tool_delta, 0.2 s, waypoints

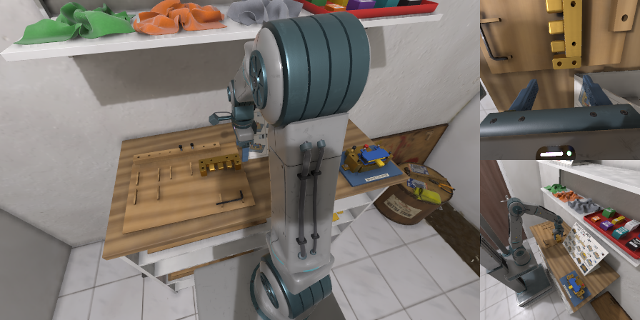R 7 508 497, 0 100 0, -24 0 97, 74. Base. Head -15 49. Camera 611, 0 75 66, 100 0 0

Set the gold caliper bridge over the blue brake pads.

R551511512500500500500 B500500500 E501500
